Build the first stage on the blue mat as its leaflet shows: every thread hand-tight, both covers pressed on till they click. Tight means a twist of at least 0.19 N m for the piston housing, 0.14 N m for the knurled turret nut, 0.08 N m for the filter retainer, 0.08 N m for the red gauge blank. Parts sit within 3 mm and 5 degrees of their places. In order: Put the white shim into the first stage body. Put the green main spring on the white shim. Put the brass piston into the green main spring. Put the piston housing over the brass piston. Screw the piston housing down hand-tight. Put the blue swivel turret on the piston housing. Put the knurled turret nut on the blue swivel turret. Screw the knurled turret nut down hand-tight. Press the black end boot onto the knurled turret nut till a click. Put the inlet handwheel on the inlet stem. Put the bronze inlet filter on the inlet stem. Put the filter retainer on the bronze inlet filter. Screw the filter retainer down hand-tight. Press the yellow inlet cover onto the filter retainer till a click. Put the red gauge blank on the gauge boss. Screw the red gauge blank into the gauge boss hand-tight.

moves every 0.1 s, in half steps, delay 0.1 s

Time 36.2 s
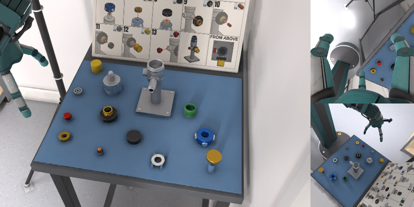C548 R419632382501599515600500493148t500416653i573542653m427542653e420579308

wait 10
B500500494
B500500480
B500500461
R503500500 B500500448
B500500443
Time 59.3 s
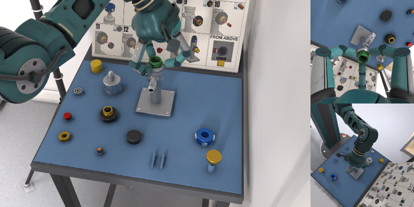C548 R500620385500600500401500517039t500474636i524514637m475514637e449575332

R501476498
R511470493505504494500
R524470483511510486500
R543478465520518478500
R558486449528524471500
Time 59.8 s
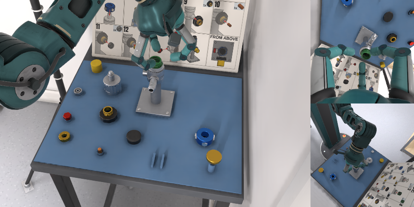C548 R504614383507600506403506522041t500471637i525514637m475514637e449576331

R571502433527532475500
R576516420524538486500
R569528412518538496500
R558538408509538505500
R546544404496534518500
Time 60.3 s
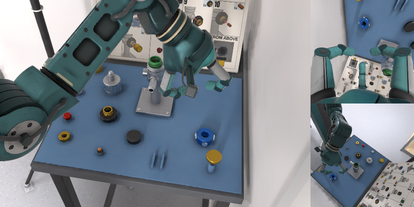C548 R523617363526594521416511553041t500471637i525515637m475514637e449585316

R537548402488530528500
R527550411480526532500
R518554425477520533500
R508548451481510524500
R503538474490504513500
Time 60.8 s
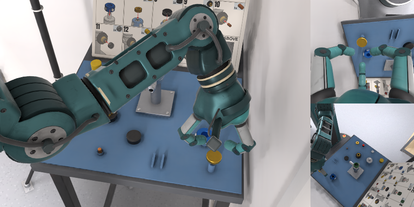C548 R530631339503600503430500571041t500471637i525515637m475514637e461580312

R500526490
R500514497
hold
hold
hold
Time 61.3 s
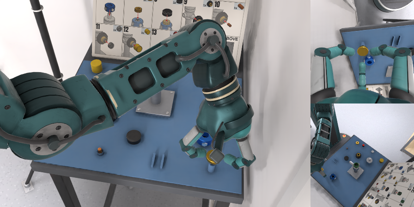C548 R530636337500600500430500572041t500471637i525515637m475514637e463579313

R498512499
R497524498497500500500
R497526498
R500522500500500500500
R500520500
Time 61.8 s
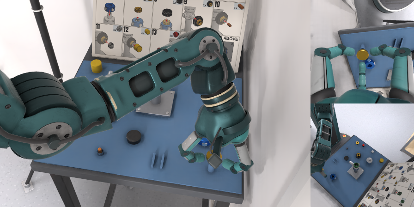C548 R530640337500600499430501572041t500471637i525515637m475514637e463579313

R500516500
hold
hold
hold
Rt500506500i495497500m505497500
hold
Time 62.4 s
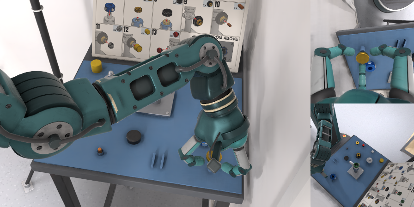C548 R530643337500600499430500572041t500471637i525515637m475514637e463579313

Rt500505500
Rt500503500i495497500m505497500
Rt500502500i495497500m505497500
Rt500498499i499499499m501499499
Rt500500498i497498497m503498497
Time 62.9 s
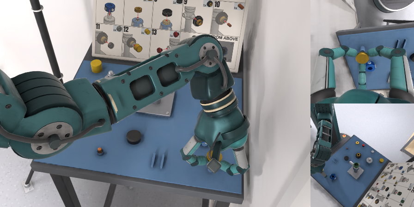C548 R530643337500600499430500572028t500478637i519511638m481511638e463579313

Rt500503497i494497495m505497495
Rt500505497i493496495m507496495
Rt500504498
hold
hold
R500488500
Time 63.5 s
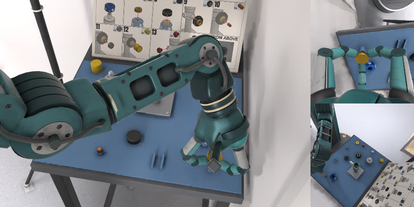C548 R530643337500600499430500572027t500478635i519511636m482511636e463579313

R500478500
R500470500
R499464502
R498450503501500498500
R494438511504500495500
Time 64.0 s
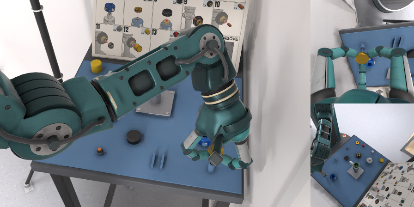C548 R530637337500600500430500572027t500478635i519511636m482511636e463579313

R484430533511496489500
R471426556519492479500
R462428574524486470500
R457432583524480466500
R455438586514468473500
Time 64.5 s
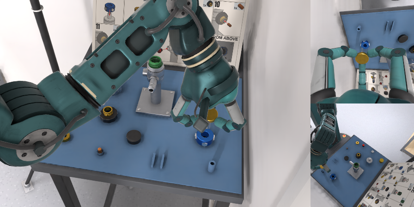C548 R525618348515598513426503568026t500478635i519511636m482511636e455584313

R453442588498456483500
R448452589484452498500
R443464588476456511500
R441478584470462522500
R444488578470470525500
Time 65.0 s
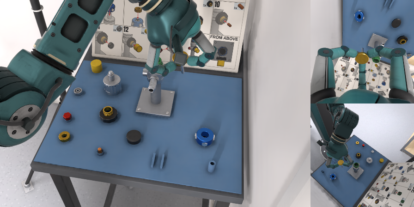C548 R511604372518597516407511536026t500478635i519511636m482511636e449582322

R455496556478480521500
R470500538488488516500
R485504519494494508500
R494504508498498503500
hold
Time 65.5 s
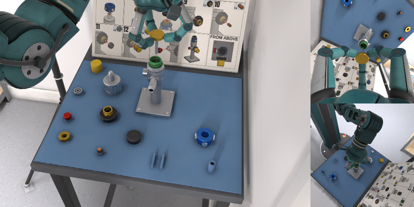C548 R501604385501600500402501518026t500478635i519511636m482511636e451571336

R499500502
hold
hold
R498510499500500497500
R497520500499500494500
R497528500
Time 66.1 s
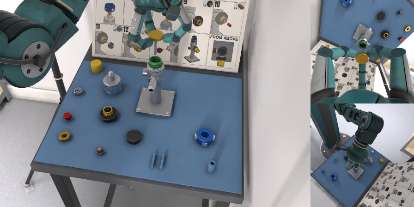C548 R500606385502600499402502518026t500478635i519511636m482511636e450572336

R500530500
R500532500
R500532500
R500532500
R500528500
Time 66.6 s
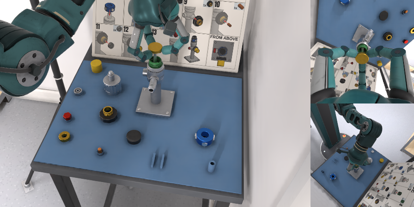C548 R500613386503600499402503518026t500478635i519511636m482511636e449573334

R500524500
R498516499i493497497m506497497
R498508499
R500502500
hold
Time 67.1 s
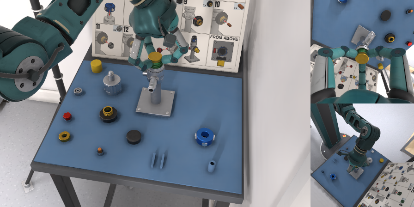C548 R500619385503600499402503518026t500478635i519511636m482511636e448574333

hold
Rt500502499i497498498m503499498
R500500500500498500500t500500499i499500500m501500500
Rt500499500i501500500m499500500
Rt500498500i501501500m499501500
Rt500498500i502501500m498501500
Rt500497500i502501500m498501500
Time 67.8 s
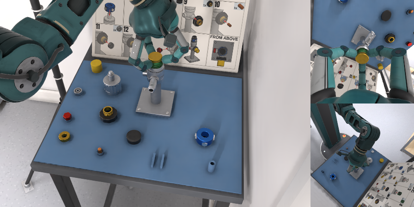C548 R500618385503600499402503517029t500477635i520512636m480511636e448575333

Rt500496501i504503500m495503500
hold
hold
hold
R500488500t500496500i503502500m497502500
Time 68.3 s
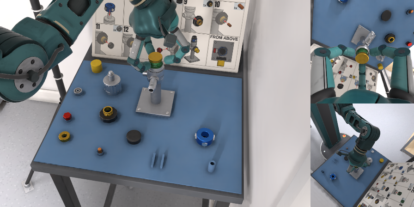C548 R500619385503600499402503517040t500472636i524514636m476514636e448575333

R499478502501500498500t500493504i506503504m494503504
R498476506505500497500
R493478512512500494500
R482476526526498487500
R468478541535494482500
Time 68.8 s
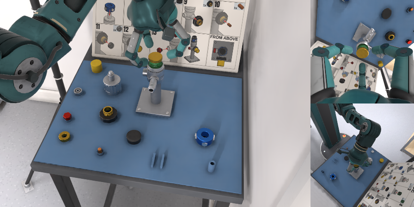C548 R499614387505600504402505517053t500465640i530517640m470517640e447575333

R448496546529484482500
R434520542516476487500
R424548529496474499500
R421568516480472509500
R431578507468474515500
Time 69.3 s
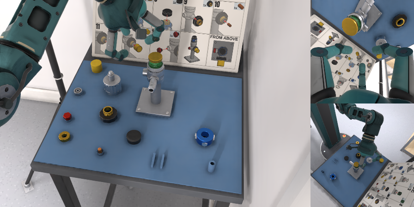C548 R485616397514596523401513503053t500465640i530517640m470518640e436583327

R446576501465480518500
R467562497476488514500
R484546498488494506500
R496530499496498502500
R498516499
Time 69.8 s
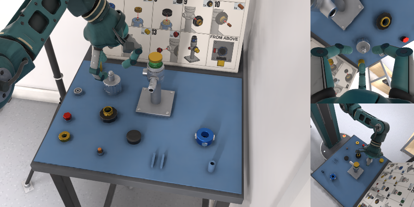C548 R472634397500600500401500486053t500465640i530517640m470518640e434580332

hold
R500502500
hold
hold
R500512500
R500524500
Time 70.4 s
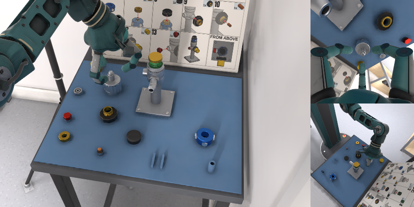C548 R472637397500600500401500486053t500465640i530517640m470518640e434580332

R500532500
R502534501
R500534500
R500528500
R500522500
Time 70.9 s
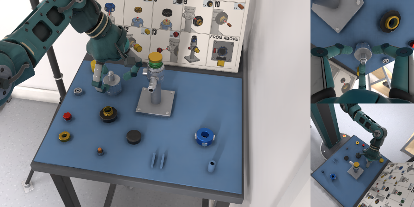C548 R472645397500600500401500486053t500465640i530517640m470518640e434580332

R500516500
hold
R500502500
hold
hold
Rt500502498i498499496m502499496
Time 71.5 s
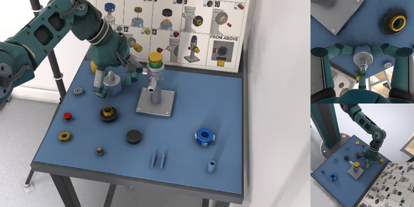C548 R472648397500600500401500486053t500465640i530517640m470518640e435580333

Rt500506496i496498496m504497496
Rt500505497i496498497m504497497
Ri496498499m504498499
Ri496497500m504498500
Ri499500500m504498500
Rt500501500m500500501
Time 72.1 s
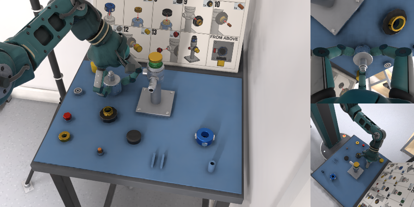C548 R472648397500600500401500486042t500470637i526515637m475514636e435580333

Rt500505500m499500500
Rt500505500
Rt500504500
Rt500501498i494497497m506496497
Rt500505496i489494494m512493494
Rt500508495i485492492m515492492
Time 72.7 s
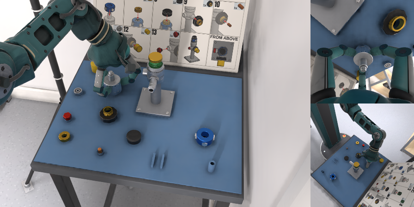C548 R472648397500600500401500486040t500474637i526515637m475514637e435580333

hold
Rt500505498i491495496m509495496
hold
Rt500505497
Ri491495495m509495495
R500490500e500490500
R500474500e500474500
R500456500e500462500
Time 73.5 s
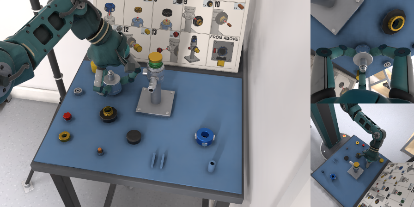C548 R472647397500600500401500486037t500474636i525514636m477513636e435579333

R500446500i490495495m510495495e498458499
R500446500t500506497i489494494m511494494e498458499
R500452500t500507496i488493493m512493493e500458500
R500464500t500508495i487493492m513493492e500458500
R500482500t500508496e500468503
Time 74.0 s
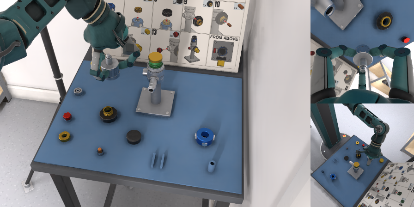C548 R472634398500600500401500486037t500474636i524514636m477513636e434568333

Ri487493493e500484500
hold
hold
R506482499504498498500
R514464501509498495500
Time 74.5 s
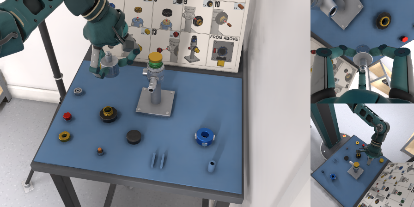C548 R472633398500600500401500486037t500474636i524514636m477513636e435564333

R530446504520494485500
R546434506529488480500
R560422502531480476500
R569414493529474477500
R568424475510468485500
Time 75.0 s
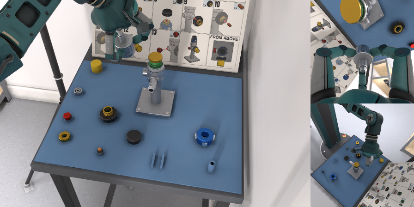C548 R484616399514596523405520476037t500474636i524514636m477513636e434571322

R563440458489464494500
R554466454471470508500
R545490456461478517500
R530502468465486518500
R519506479476492514500
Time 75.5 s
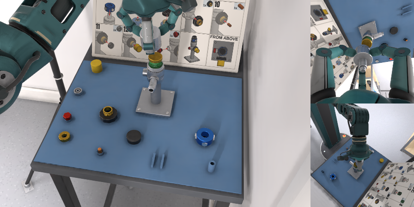C548 R499606388505599508414509450037t500474636i524514636m477513636e443569321

R507508488488496509500
R502504494
R500502497
hold
hold
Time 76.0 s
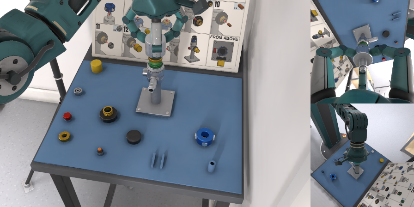C548 R500607386500600501415500447037t500474636i524514636m477513636e448566324

R500508497498500499500
R499518494
R498524496
R500524497
R500526500500500500500
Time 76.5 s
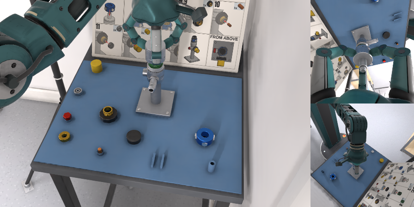C548 R500612385500600500415500447037t500474636i524514636m477513636e447567323

R500528500
R498530499
R498534496m512493495
R500532497
hold
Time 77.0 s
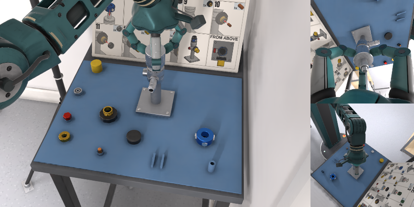C548 R500617384501600501415501447037t500474635i525514636m477513635e447567322

Rm513493493
hold
R500502497500508500500t500509495m514492492
R500502497499542502500t500510494i486492493m515491490
R500502497499578502500
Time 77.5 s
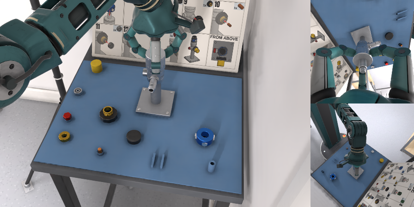C548 R500618385500600500412500452037t500474636i524514635m477513636e447567323

R500502497500598500500
R500500497500602500500
R500500497500602500500
R500500497498598499500
R500500497498580499500
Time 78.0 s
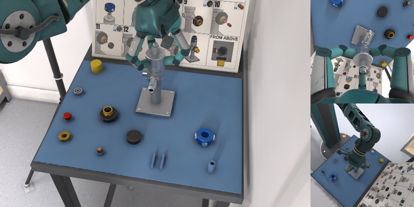C548 R500618385499600500408500539037t500474636i524514635m477513635e450558334

R500500497500560500500
R498500499500550500500
R498500499500546500500
R498500499500530500500
R498500499500512500500i487492494m516490489
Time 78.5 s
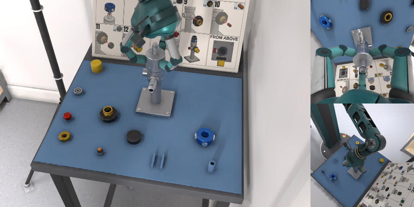C548 R500618385500600500440500580037t500474636i524514635m477513635e456541345

hold
hold
Rt500508495i489494496m513492492
R498502499t500503498i496497498m505497497
Rt500499500i500500501m500500501
R498502499501494498500i501500500m499500500
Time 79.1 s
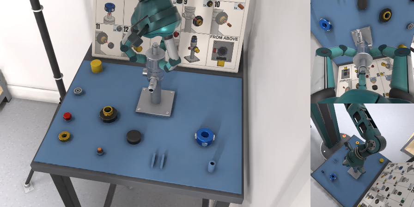C548 R500618385500600499442500581037t500474636i524514635m477513635e458536347

R500502500503478502500t500498500i501501500m499501500
R500502500505462504500t500497500i502501500m499501499
R500500500505454504500t500495501i504502504m496502502
R500500500505446507500t500495502i505503506m496502503
R499500502509432515500t500496502i503502503m496502503
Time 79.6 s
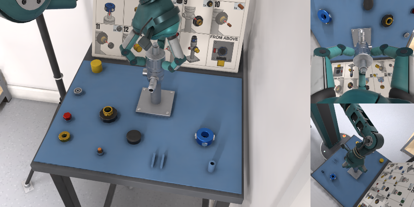C548 R500618385497600501425497566045t500470636i527516637m473515636e454549340

R500498500509420520500t500498502i500500499m498501501
R500498500508416522500i499499498
R502498501505416519500
R500498500502416514500
R500498500499416507500
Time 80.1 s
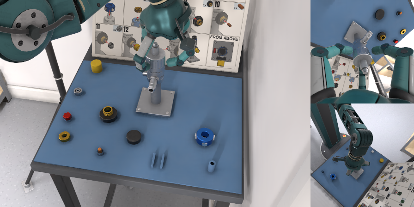C548 R500618385479598499402479500051t500466639i529517638m470517639e455556332

R500500500499416504500
R500500500500432500500
R501500498501464498500
hold
hold
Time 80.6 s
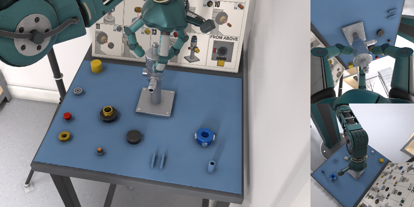C548 R500618384481597485422476443052t500466639i529517638m470517639e456556331

hold
Rt500505498i496498498m505497498
hold
Ri496498498
R500500500500502500500t500499500i496498499m503498499
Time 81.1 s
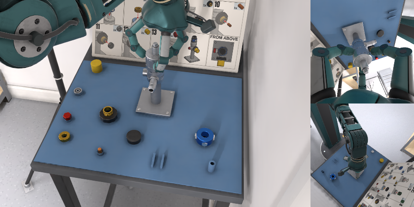C548 R500618384481597485422476443044t500470637i526515637m474515637e456556331

Rt500496501i496497500m505497499
R500498500500502500500i496498500m501500499
R500498500500508500500t500501499i497499499m503498498
R500500500500522500500t500507496i492495494m509495494
R500500500500554500500t500512494i486492490m515491490
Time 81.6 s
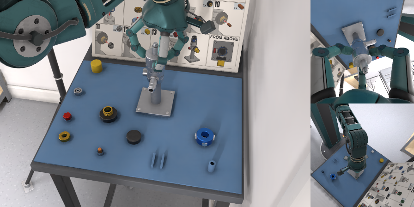C548 R500618384480597486419476447042t500468637i523513637m475514637e456556331

R502498501500584500500t500511495i486492491m516491490
R502498501499596502500
R502498501500600500500
R502498501500600500500
R502498501499600502500
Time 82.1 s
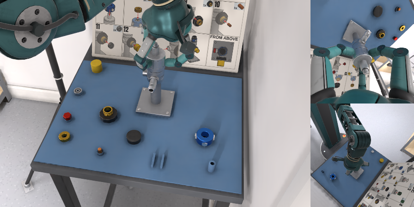C548 R499618385477597505405476521039t500470636i522513635m476514636e456555333

R503498500499600502500
R503498500500600503500
R503498500500600503500
R503498500500602503500
R503498500502600501500
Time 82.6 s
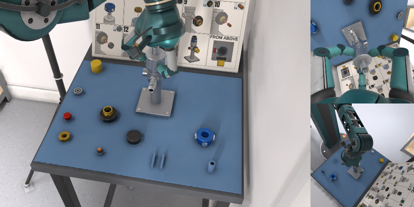C548 R499618386490597522460476588039t500470636i522513635m476514636e459550336

R504498498502600501500
R504498498500600503500
R502498497500594503500
R502498497502560501500
hold
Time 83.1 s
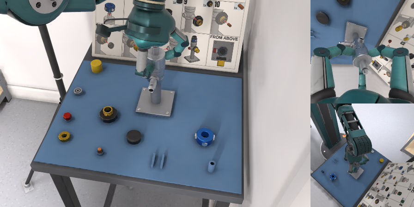C548 R500618386511597521542476588039t500470636i522513635m476514636e461546338

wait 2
Rt500505498i493496497m508495496
Rt500500499i499500500m501500500
Rt500499500i501500500m499500500
R501498496500492500500t500498500m499501500
R502500497502458501500t500497500i501500499m498501499
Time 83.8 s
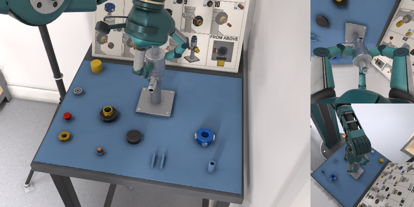C548 R500618386511597521545476586041t500470636i524514636m475514637e462546337

R500500500502420501500t500497501i501500499m498501500
R498500499502402501500i504502501m496502502
R498500499500398500500t500499501i504502502
R498500499500398500500t500500501
R498500499500396500500
